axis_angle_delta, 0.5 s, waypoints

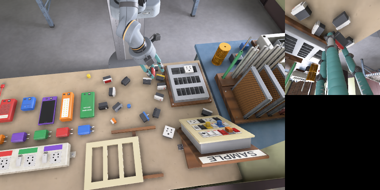R 560 98 79, -5 40 -92, -22 -90 -38, 52. Base. Camera 1081 -36 773, -49 7 -87, 13 99 1

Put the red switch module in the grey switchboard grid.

position: 8.2 11.6 2.9; rotation: 0.97 -0.18 0.13 39.3; gripper: 4.3
base: 0.0 0.0 0.0
